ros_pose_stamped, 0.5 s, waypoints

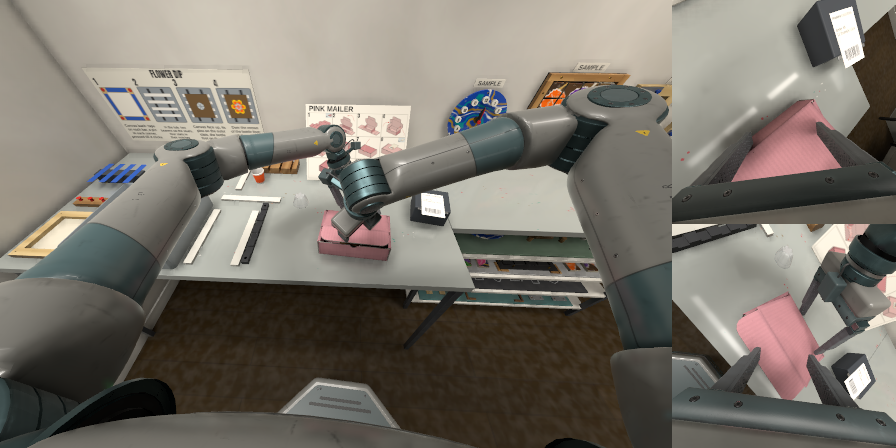R 540 -4 960, 46 1 -89, 68 -65 35, 85. L 672 -14 882, -14 -40 -90, -40 -81 42, 117. Base. Camera 135 9 1416, 66 7 -75, 11 -99 0
right_pose: {position: {x: 0.5403, y: -0.0042, z: 0.9596}, orientation: {x: 0.881, y: 0.409, z: 0.218, w: 0.098}}
right_gripper: {position: 0.0852}
left_pose: {position: {x: 0.6719, y: -0.0142, z: 0.8817}, orientation: {x: 0.951, y: -0.218, z: -0.024, w: 0.218}}
left_gripper: {position: 0.1170}
base: {forward: 0.0000, left: 0.0000, turn_left: 0.000}

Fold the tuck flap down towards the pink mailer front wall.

right_pose: {position: {x: 0.5342, y: -0.0044, z: 0.9562}, orientation: {x: 0.843, y: 0.381, z: 0.344, w: 0.163}}
right_gripper: {position: 0.0842}
left_pose: {position: {x: 0.6684, y: -0.0156, z: 0.8815}, orientation: {x: 0.952, y: -0.211, z: -0.033, w: 0.221}}
left_gripper: {position: 0.1162}
base: {forward: 0.0001, left: 0.0000, turn_left: 0.000}
